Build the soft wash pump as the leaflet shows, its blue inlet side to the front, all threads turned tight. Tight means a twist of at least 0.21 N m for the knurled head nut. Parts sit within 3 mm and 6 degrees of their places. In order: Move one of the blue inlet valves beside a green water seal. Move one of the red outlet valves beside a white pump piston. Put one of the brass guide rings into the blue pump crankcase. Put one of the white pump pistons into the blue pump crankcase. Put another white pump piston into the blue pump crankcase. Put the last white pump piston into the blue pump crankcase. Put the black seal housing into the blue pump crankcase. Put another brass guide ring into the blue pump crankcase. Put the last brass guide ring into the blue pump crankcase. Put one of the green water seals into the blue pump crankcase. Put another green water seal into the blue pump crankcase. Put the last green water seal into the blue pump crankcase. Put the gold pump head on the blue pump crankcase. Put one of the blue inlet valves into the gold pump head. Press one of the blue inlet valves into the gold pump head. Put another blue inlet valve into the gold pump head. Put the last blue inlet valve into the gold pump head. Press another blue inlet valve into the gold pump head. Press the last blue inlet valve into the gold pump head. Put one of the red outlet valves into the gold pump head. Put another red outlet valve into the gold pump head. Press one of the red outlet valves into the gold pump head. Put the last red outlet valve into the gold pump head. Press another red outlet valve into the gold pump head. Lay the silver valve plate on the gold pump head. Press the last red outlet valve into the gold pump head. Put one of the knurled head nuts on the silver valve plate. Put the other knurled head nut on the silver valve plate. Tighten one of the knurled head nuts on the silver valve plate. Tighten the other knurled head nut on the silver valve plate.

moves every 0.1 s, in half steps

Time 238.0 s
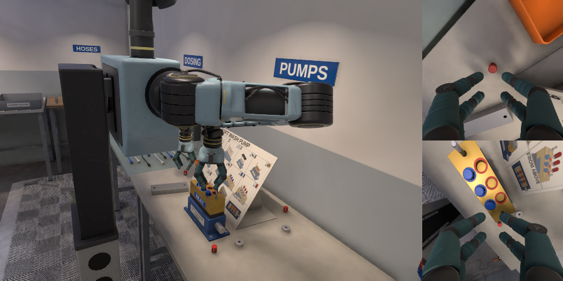C519 R505604441500600500600500496022t519481631i519519631m481519631r481481631e556531388 L473638544500600500598500483028t519522631i519478631m481478631r481522631e411543549

R561524442500460500500t500497500r500497500
R560550435500456500500e496488398
R552564433500454500500e491492407
R534576432500454500500
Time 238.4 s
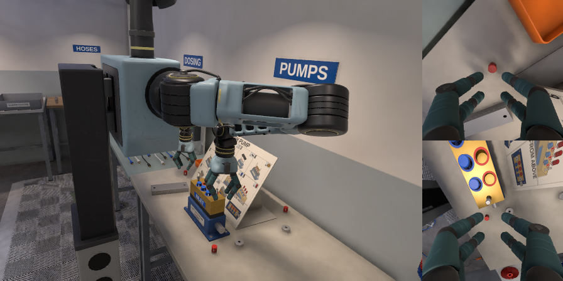C519 R515610431500600500598500520027t519478631i519522631m481522631r481478631e556531373 L473638544500600500598500483028t519522631i519478631m481478631r481522631e411543549

R518582432500452500500e486516424
R501586435500452500500e480538431 Le493484501
R488588437500454500500e477550433
R481590442501456498500e473556440
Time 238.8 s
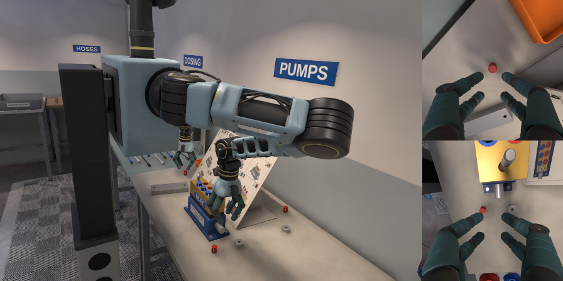C519 R517623420499600500589501546027t519478631i519522631m481522631r481478631e553538362 L473638544500600500598500483028t519522631i519478631m481478631r481522631e411542549

R478588448501458498500e472552446
R481576463501468498500e474544459
R488562476500478500500e482528474
R493540487
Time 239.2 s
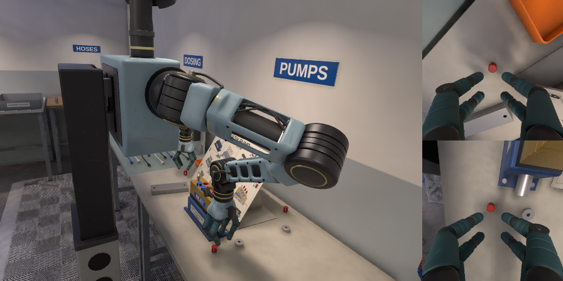C519 R514636413500600500578500563027t519478631i519522631m481522631r481478631e549548356 L473638544500600500598500483028t519522631i519478631m481478631r481522631e411542549

hold
hold
hold
hold
R497518501 L500518500
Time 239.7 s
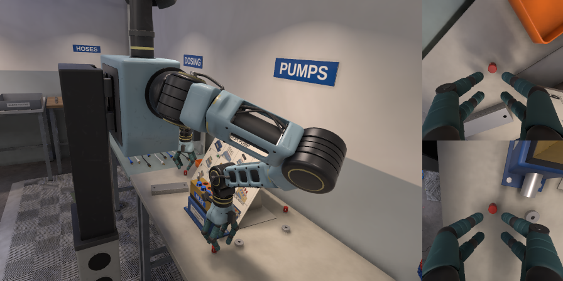C519 R514638413500600500577500564027t519478631i519522631m481522631r481478631e549550356 L473638544500600500598500483028t519522631i519478631m481478631r481522631e411542549

R499534502 L501532503
R499546502 L501544503
R500548500 L500546500
R498538499 L499536497
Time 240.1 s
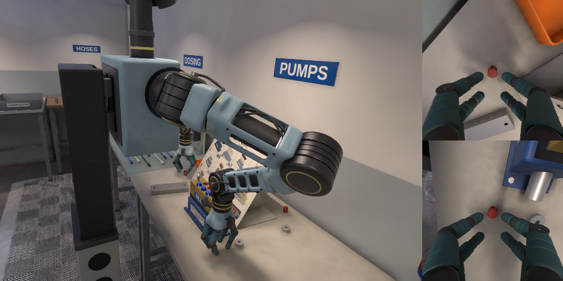C519 R514644413500600500577500564027t519478631i519522631m481522631r481478631e549553358 L473644545500600500598500483028t519522631i519478631m481478631r481522631e414545549

R498526499t500505500i500495500m500496500r500505500 L499524497t500495500i500506500m500505500r500495500
L498514499
Rt500505500i500495500m500496500r500505500
R500506500t500505500i500495500m500496500r500505500 Lt500496500i500505500m500505500r500495500
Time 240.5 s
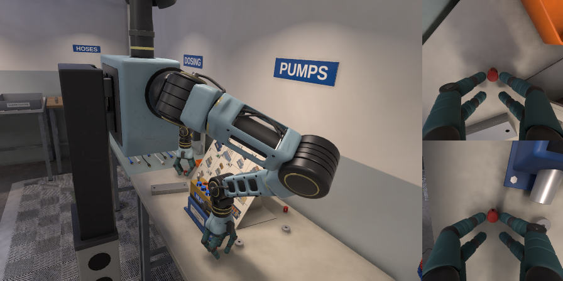C519 R513647413500600500577500564019t519483631i519518631m481518631r481482631e548554359 L473646545500600500598500483018t519517631i519483631m481482631r481518631e415546549

Rt500501500i500499500m500498500r500502500 L501504498t500497499i500506498m500505499r500495499
Rt500507497i500489496m500489496r500511496 Lt500488495i500519492m500518493r500483493
Rt500515493i500477489m500478490r500522489 L501502498t500481491i500529484m500527485r500473485
R499498497t500519491i500471484m500473486r500527485 L500496500t500481491i500529484m500525486r500475486
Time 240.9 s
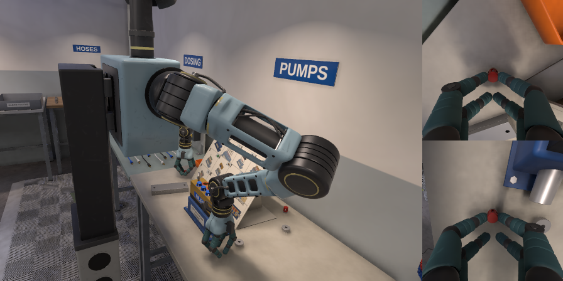C519 R514647413500600500577500564012t519486630i519515631m481509628r481492628e548554359 L473647545500600500598500483012t519514630i519486630m481494627r481506627e415546549

R499492497t500516493i500474487m500482491r500518490 L500490500t500483493i500527486m500516491r500483491
R499482497i500475488m500486493r500514493 L500480500t499484493i500525487m500514492r500486492
R498474499t500514494i500477489m500488494r500512494 L501474498t499485494i500524488m500513493r500487493
R500470500t500513495i500478490m500489495 L501470498t500486495i500523489m500512494r500488494
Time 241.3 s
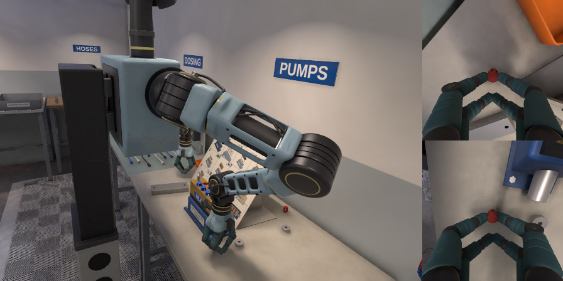C519 R514644413500600500577500564011t519486630i519514630m481506627r481495627e548553358 L473644545500600500598500483011t518514630i519486630m481495627r481505627e414545549

R498470499i500479490m500490495r500511495 L501470498i500522490m500511495
R500480500t500512496i500480491r500510496 L500478500t500487495i500521490r500489495
Rm500491496r500509496 Lm500510495r500490495
Rt500511496i500482492m500492496r500508496 Lt500489496i500519492m500508496r500492496
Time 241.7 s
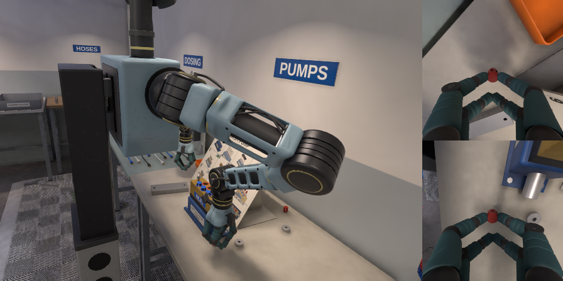C519 R514640413500600500577500564012t519486630i519514630m481506627r481495628e549551357 L473639545500600500598500483012t519514630i519486631m481494627r481506627e412543549

Rt500510496i500483493m500494497r500507496 Lt500490496i500517493m500506497r500494497
R498502499t500509497i500485494m500495498r500505498 Lt500491497i500516494m500505498r500495498
Rt500508497i500486494m500496498r500504498 Li500515494
R503492504500496500500i500487495m500497499r500503499 Lt500492497m500504498r500496498
R509476514500490500500t500507498r500503499 Li500514494m500503498
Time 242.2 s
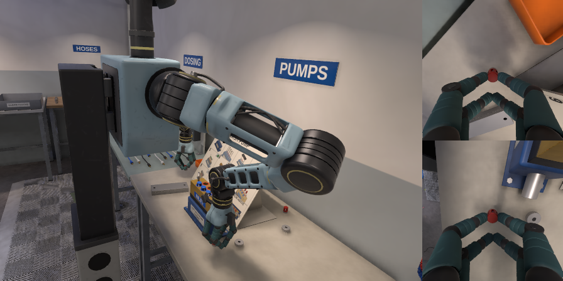C519 R514639413500600500576500565012t519486630i519514631m481507628r481494628e549551357 L473639545500600500598500483012t519514630i519486631m481494628r481506628e412543549

R522460532500480500500m500498499r500502499 Lt500493498i500513495m500503499r500497499
R536450551500468500500i500488496 Lm500502499r500498499
R546448567500458500500t500507498i500489496m500498499r500502499
R552450577500454500500t500506498i500490497m500499500r500501500 Li500512495
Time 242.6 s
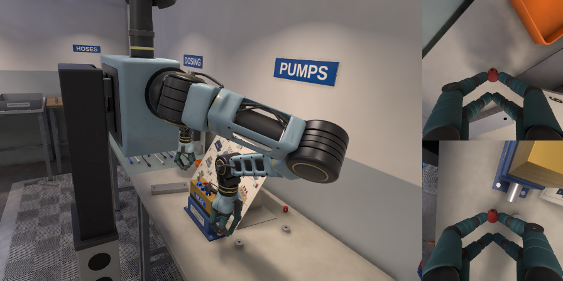C519 R519631420500600500565500576013t519486631i519515631m481507628r481494628e551546360 L473639545500600500598500483012t519515631i519486631m481493628r481506628e412543549

R551450582500452500500i500491497m500500499r500500499 Lm500502499r500498499
R550450585501452498500t500505498m500501500r500499500 Lt500494498i500511496r500499500
R541448588501452498500t500504498i500492497m500501500r500499500 Lm500501500
R533448590500452500500 Li499510496
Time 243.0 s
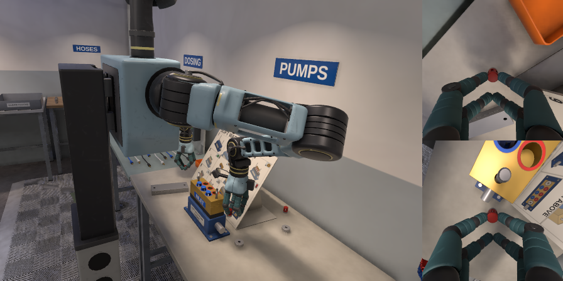C519 R527623434500600500542500591013t519485631i519515631m481508628r481493628e555540371 L473639545500600500598500483013t519515631i519486631m481493628r481507628e412543549

R517446591500452500500t500506498i500490496m500498500r500502500e511452572
R498446589502452501500t500508497i500486494m500495498r500505498e506454578 Lm500501500r500499500
R470450582502452501500t500510497i500484493m500493497r500507497e502458576 Lt500495498i499509497
R441456568502452501500i500485494r500506497e498466576 Li499509497m500500499r500500499
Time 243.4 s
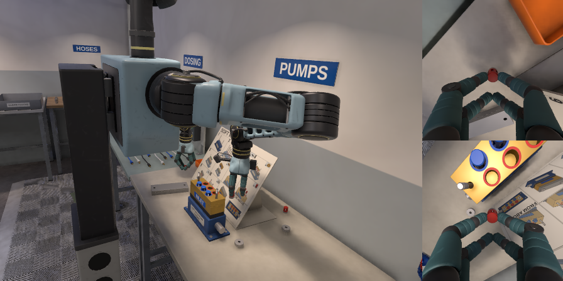C519 R528614449500600499516501599012t519485630i519514631m481507628r481494628e556535384 L473639545500600500598500483013t519515631i519486631m481493628r481507628e412543549

R421468555501454498500t500509497i500486494m500495498r500504498e494470579 L499502497i499508497m500499500r500501500
R410478545503454499500t500508498i500487495m500497499 Li499508497
R419494534500462500500t500507497i500488495m500498499r500502499 Lt500493498i499511496m500502499r500498499
R439512524502472501500t500506498i500490496m500499500r500501500 Lt500492497i499513495m500504498r500496498
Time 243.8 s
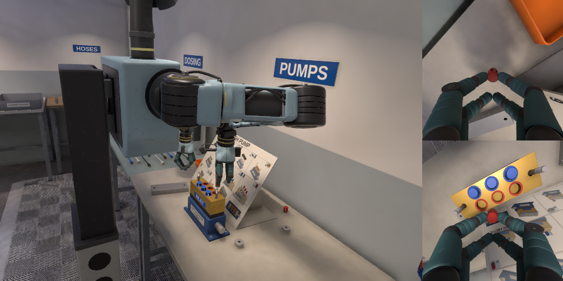C519 R514609458501600500490500599013t519485631i519514631m481507628r481494628e554534397 L473639545500600500598500483013t519515631i519485631m481492628r481508628e411543549

R463520514502484501500t500505498i500491497m500501500r500499500 Li499513495m500505498
R481518506 Li499513495
R493510501i500492497 Li499513495m500503499
Ri500491497m500499500
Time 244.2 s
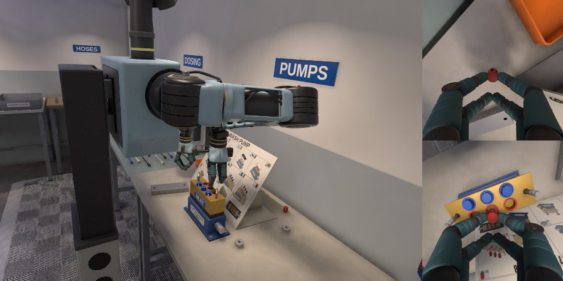C519 R510611460500600500483500598013t519485631i519515631m481508628r481493628e553535402 L473639545500600500598500483012t519514630i519486631m481493628r481507628e411543549

Rt500507498i500489496m500498499r500502499
Ri500488496m500497499r500503499
hold
R499502497
Rt500506498i500490496m500499500r500501500
R499504497t500505498i500491496m500501500r500499500
R499506497i500492497
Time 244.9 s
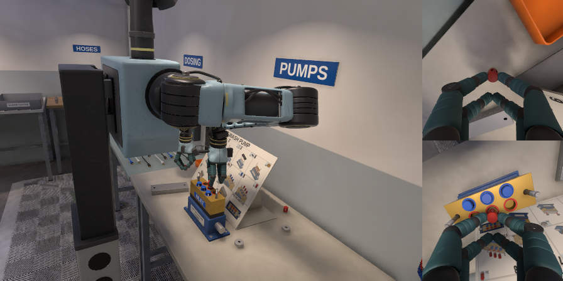C519 R510611459500600500483500598013t519485631i519514631m481508628r481493628e553535402 L473639545500600500598500483012t519514630i519486631m481493628r481507628e411543549

R499508497t500504499i500493498m500502501r500498501
R499508497t500507497i500489495m500497499r500503499
R499510497t500517492i500474487m500483491r500517491
R499512497t499527484i500461473m500469478r500530478
